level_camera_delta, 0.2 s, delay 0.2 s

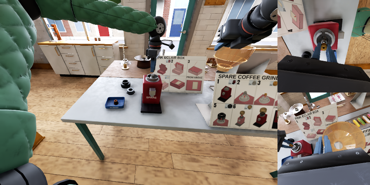R 334 80 417, 15 60 79, 98 0 -19, 7. L 86 226 540, 0 100 1, -37 1 -93, 19. Camera 480, 0 60 80, 100 0 0

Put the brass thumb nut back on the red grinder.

R500500500500500500493 L502500498499499500481
